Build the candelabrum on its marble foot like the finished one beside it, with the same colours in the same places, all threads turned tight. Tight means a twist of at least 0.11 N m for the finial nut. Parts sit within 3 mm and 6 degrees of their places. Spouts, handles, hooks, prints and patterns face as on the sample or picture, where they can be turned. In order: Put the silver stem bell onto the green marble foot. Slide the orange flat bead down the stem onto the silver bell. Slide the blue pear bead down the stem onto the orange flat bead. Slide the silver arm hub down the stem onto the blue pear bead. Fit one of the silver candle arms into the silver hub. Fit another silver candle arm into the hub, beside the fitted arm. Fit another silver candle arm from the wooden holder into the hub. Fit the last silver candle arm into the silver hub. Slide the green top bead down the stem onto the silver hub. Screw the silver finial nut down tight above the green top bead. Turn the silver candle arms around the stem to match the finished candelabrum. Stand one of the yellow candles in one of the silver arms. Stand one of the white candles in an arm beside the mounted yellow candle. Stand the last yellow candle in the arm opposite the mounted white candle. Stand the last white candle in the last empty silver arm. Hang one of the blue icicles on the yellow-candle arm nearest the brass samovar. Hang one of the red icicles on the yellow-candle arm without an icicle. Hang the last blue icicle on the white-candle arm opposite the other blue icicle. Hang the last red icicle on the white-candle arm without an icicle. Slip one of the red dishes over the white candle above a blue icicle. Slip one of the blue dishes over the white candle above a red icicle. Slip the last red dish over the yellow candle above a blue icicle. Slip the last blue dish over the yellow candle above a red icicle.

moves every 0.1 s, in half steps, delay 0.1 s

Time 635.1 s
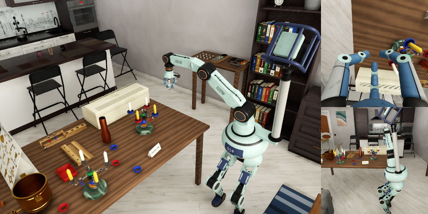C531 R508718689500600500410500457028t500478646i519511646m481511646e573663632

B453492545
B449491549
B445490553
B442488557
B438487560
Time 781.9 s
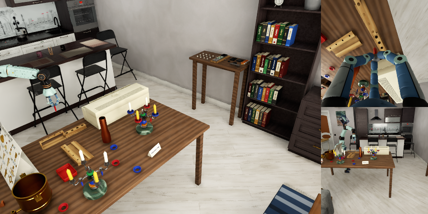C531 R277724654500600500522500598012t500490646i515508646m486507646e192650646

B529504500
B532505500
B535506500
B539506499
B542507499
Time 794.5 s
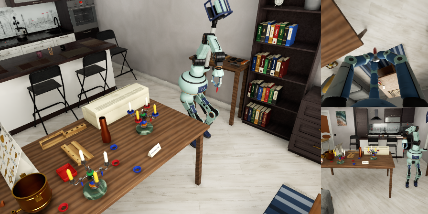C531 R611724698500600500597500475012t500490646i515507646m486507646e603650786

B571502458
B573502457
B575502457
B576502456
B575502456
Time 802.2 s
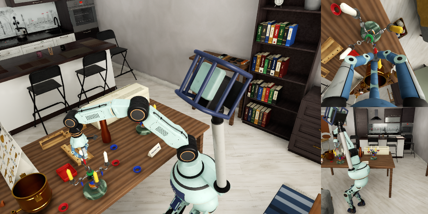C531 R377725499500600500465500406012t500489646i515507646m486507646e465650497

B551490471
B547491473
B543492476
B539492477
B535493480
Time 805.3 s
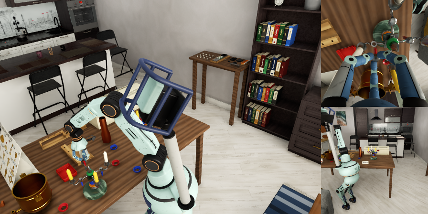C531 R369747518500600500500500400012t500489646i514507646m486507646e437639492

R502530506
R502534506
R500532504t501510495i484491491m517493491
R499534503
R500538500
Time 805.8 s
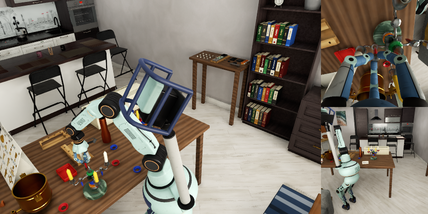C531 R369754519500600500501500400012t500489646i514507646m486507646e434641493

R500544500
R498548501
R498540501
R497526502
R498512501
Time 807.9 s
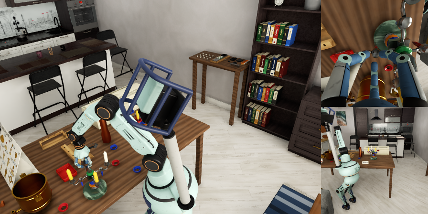C531 R368762520500600500501500400026t500479646i518510646m482510646e430644494

R500394500500502500500t500481500i516510500m484510500
R500392500500504500500t500481500i516510500m484510500
R501392502500508500500
R504400507499512498500i506503500
R526442533499514498500t500499500
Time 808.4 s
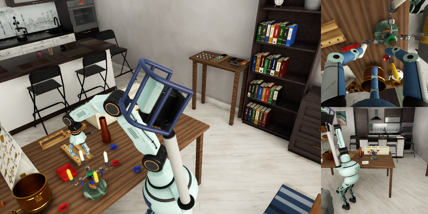C531 R369731520499600500496500400063t500459646i534520646m466520646e444636490

R548490564500516500500
R557532573500516500500
R554558570501514497500
R548576560501514497500
R542584554500514500500
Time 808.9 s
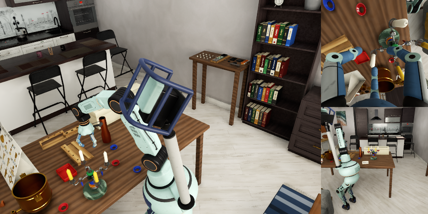C531 R380732534500600500484500401066t500459646i535520646m465521646e447635493

R541586552500514500500
R541584552503514501500
R540584551503516501500
R541586549502516499500
R542586551502514499500
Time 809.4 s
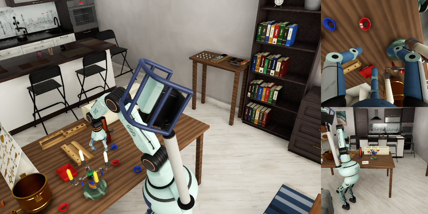C531 R391755549500600500470500405066t500459646i536520646m465521646e440639503

R541586552500514500500
R536588546500514500500
R529592538502514499500
R523594528503514501500
R515590519501514502500
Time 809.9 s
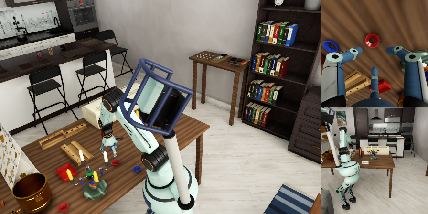C531 R401780562501600499458500409066t500459646i536520646m465521646e432649519

R508570509500510500500
R502546503502506499500
R501522497
R501506497
R500500500
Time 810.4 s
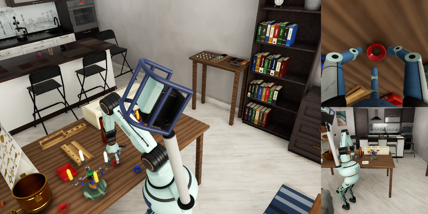C531 R402796564501600500450500413066t500459646i536520646m465521646e425658527

hold
hold
hold
R500516496
R498530494
R498534497
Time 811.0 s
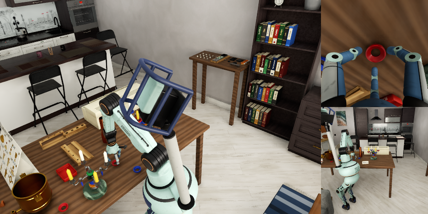C531 R402798564501600500450500413066t500459646i536520646m465521646e425659528

R499526498
R500514500
R500506500
hold
Rt500505500i496498500m504498500
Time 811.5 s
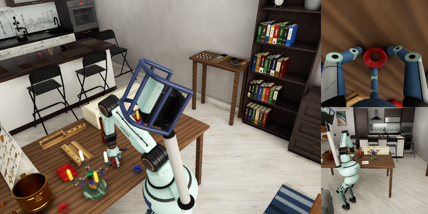C531 R402803564501600500450500413066t500459646i536520646m465521646e422663530

hold
Rt500505500m504498500
Rt500505500i496498500m504498500
Rt500505500i496498500m504498500
Rt500505500m503498500
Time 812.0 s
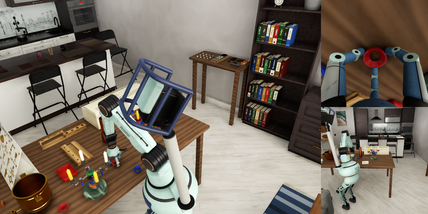C531 R402803564501600500450500413054t500466647i531518646m470518646e422663530

Rt500502500
Rt500506498i491495498m508495498
Rt500511496i485491495m515491495
Rt500513496i483490494m517490494
Rt500512496
hold
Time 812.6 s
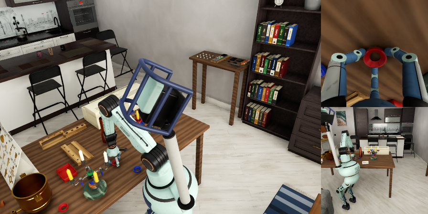C531 R402803564501600500450500413050t500468646i530517646m471517646e422663530

hold
R500478500
R500452500
R500422500
R499404498
R500392496
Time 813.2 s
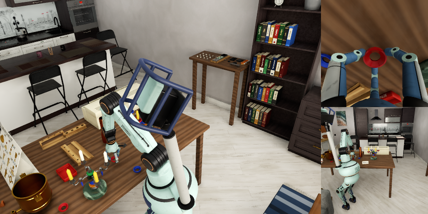C531 R402790564500600500450500413050t500468646i530517646m471517646e426657526

R499394491500500500500
R496394483
R497396476
R494398466
R493402459
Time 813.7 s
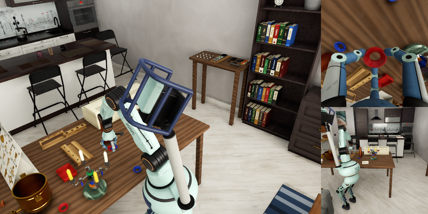C531 R402762559500600501450501413050t500468646i530517646m471517646e439641510

R490406452
R489410443
R488416434
R487422428
R486428423
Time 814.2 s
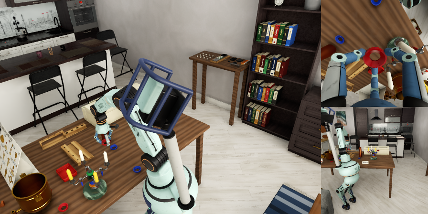C531 R399737544500600501450501413050t500468646i530517646m471517646e453633493

R484438420
R485466422
R487496428
R491520456
R496532483
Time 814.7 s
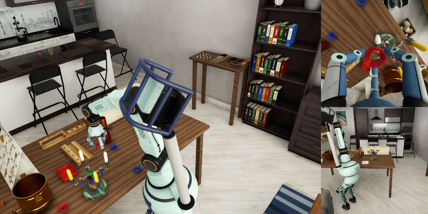C531 R396728524500600501451501413050t500468646i530517646m471517646e464630483

R498524497
hold
hold
hold
hold
R518506503498500504500
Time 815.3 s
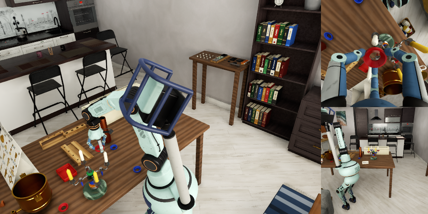C531 R396732523500600500451500413050t500468646i530517646m471517646e462630483

R534516502496500505500
R534524502
R523530502497500502500i483492494
R510538501
R502544499
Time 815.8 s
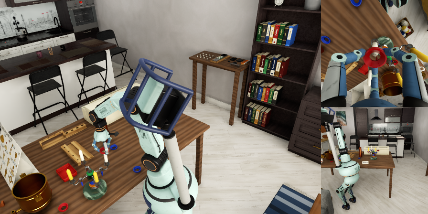C531 R402738523497600497451496413050t500468646i529517646m471517646e465630482

R498558497
R496566498
R497556499
R500538500
R502520499
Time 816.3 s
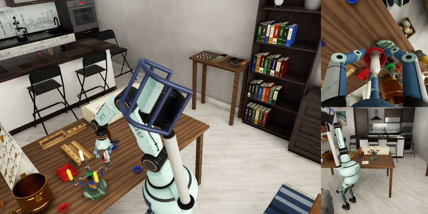C531 R402752523498600497451496413050t500468646i529517646m471517646e457631487

R499506498
hold
hold
R498506501
R498512501
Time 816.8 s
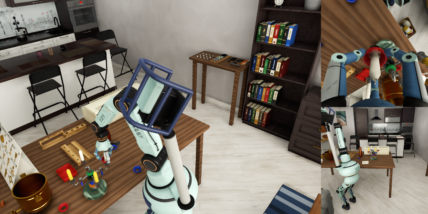C531 R402754522497600497450496413050t500468646i529517646m471517646e455632488

R498512501
R500514500
R499520498503500501500
R499524498
R500524500500500500500
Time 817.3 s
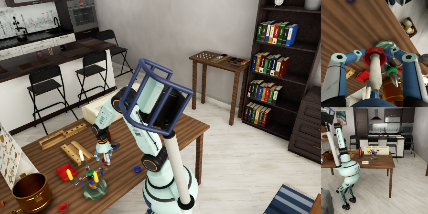C531 R402759522497600498451497413050t500468646i529517646m471517646e452633489

R500520500
R500512500
R500504500
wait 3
Rt500509498i488493496m512493496
Rt500503499i496498499m504498499
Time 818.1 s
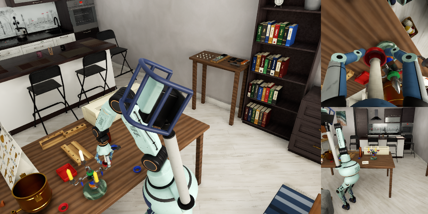C531 R402762522497600498450497413050t500468646i529517646m471517646e449634491

Rt500499500i501501500m499501500
Rt500497500i503502500m497502500
Rt500496500i503502500m497502500
hold
Rt500497500
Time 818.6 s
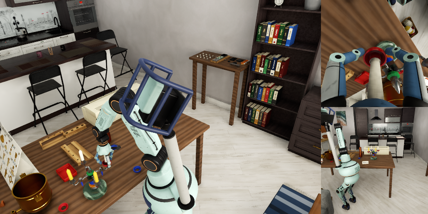C531 R402762522497600498450497413058t500464647i533519646m468519647e449634491

Rm499500500
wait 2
R500478500
R500452500
R500426500
R500406500t500497500i502501500m497501500
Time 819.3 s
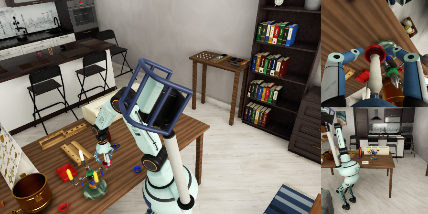C531 R401757523497600498450497413060t500462647i533519646m467519647e453633489

R499394503
R500398512
R496418538
R493446566501500497500
R490492587
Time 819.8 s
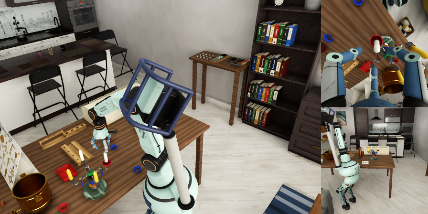C531 R401732526497600498450497413065t500459647i535520646m465520647e465630482

R490532595
R490552595
R491556594502500499500
R492558591
R492558591
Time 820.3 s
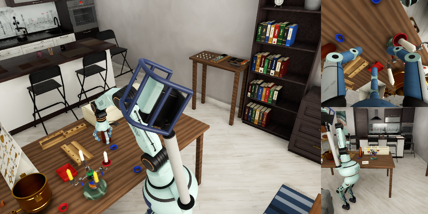C531 R398739553499600498451497413065t500459647i535520646m465520647e448635500

R490560592
R490560592
R489558590504500500500
R492558591
R492560591502500499500
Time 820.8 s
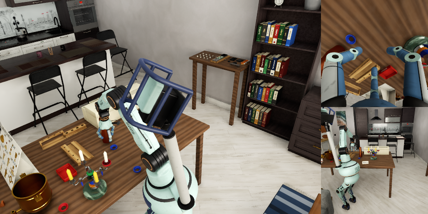C531 R395753575499600498451498413065t500459647i535520646m465520647e439644517

R491560589
R490566585
R490574578503500501500
R493586566
R494592554
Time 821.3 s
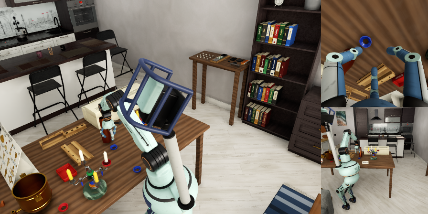C531 R392770598500600499451499413065t500459647i535520646m465520647e431661537

R495596537
R497592521503500501500
R498570511
R499546503
R500524500
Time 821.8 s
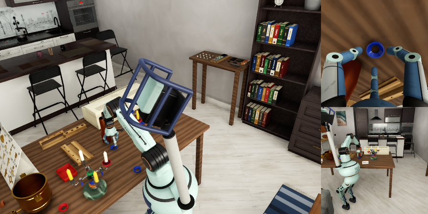C531 R391793607500600499451499413065t500459647i535520646m465520647e426678549

hold
hold
hold
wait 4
R501514497
R500530496
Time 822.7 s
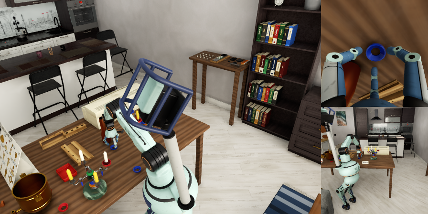C531 R391796608500600500451500413065t500459647i535520646m465520647e426679549

R499532498
R500526500
R500514500
hold
hold
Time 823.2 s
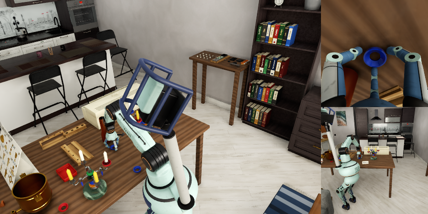C531 R391802607500600500451500413065t500459647i535520646m465520647e424683551

Rt500505500i496498500m504498500
hold
Rt500505500i496498500m504498500
Rt500505500i496497500m504498500
Rt500505500i496497500m504498500
Rt500505500i499499500m504498500
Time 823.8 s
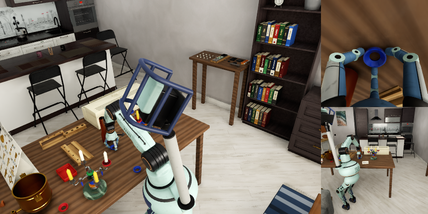C531 R391802607500600500451500413055t500465647i531518646m469518647e424683551

Rt500503499i496498499m504498499
Rt500508497i489494496m511494496
R500502500t500512496i482490494m517490494
Rt500513496i482490494m517490494
Ri483491494m516490494
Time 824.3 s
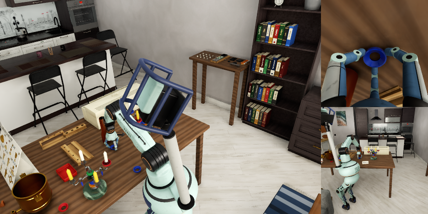C531 R391803607500600500451500413051t500468646i530517646m471517646e424683551

hold
hold
R499478498
R498452497
R494424487
R489406476500498500500
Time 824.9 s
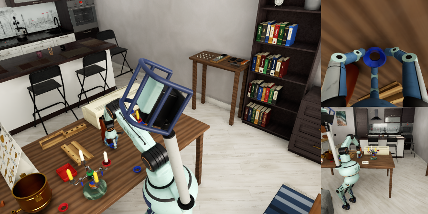C531 R391796606499600500451500413050t500468646i529517646m471517646e425680549

R481402460
R475408447499498498500
R469420434499498498500
R465430427500498500500
R462432422500496500500
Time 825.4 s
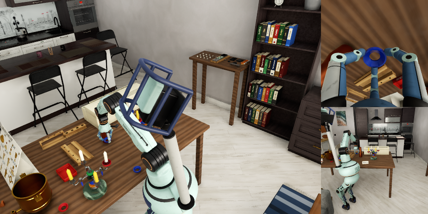C531 R385772593500600501452500412050t500468646i529517646m471517646e427663536

R462434420
R462436420
R462438422497498499500
R461436421
R464436421498498501500
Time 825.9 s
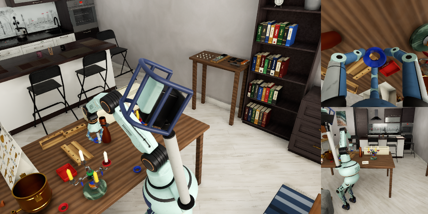C531 R375754571500600501454500411050t500468646i529517646m471517646e429651519

R462434420
R462436420500498500500
R462436420500496500500
R464436421
R464436421
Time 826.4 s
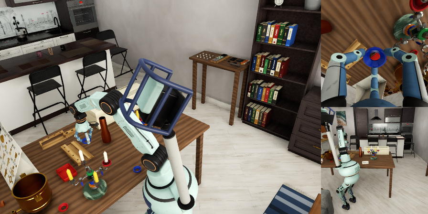C531 R366736549499600501456501410050t500468646i529517646m471517646e433644505

R464442421497498499500
R463466424
R468494432498498501500
R480520458
R492530484500498500500
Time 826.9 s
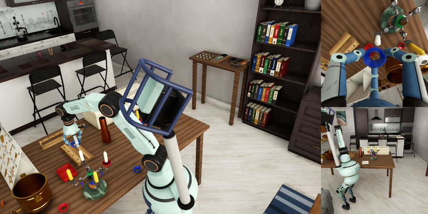C531 R357728529499600501458500409050t500468646i529517646m471517646e434641496

R499522498
hold
R500502500498500501500
hold
hold
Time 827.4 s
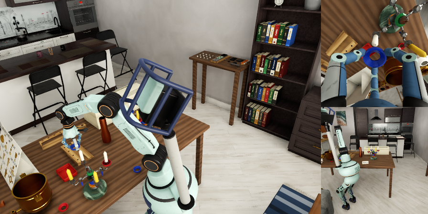C531 R356731528499600500458500409050t500468646i529517646m471517646e433642496

R516506502498500497500
R529516505495500496500
R527524504496500498500
R518530503
R509538499499500498500
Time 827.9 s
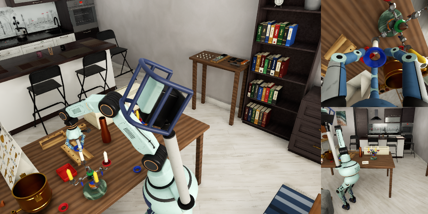C531 R361735529501600498458499409050t500468646i529517646m471517646e434642496

R503544498
R501558497
R501564497
R501556497
R501540497
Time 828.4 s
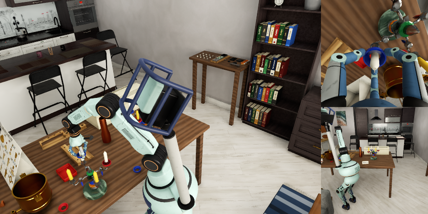C531 R362750528502600497458499409050t500468646i529517646m471517646e430644498

R502520499
hold
hold
hold
R499504498
R499510498499500498500
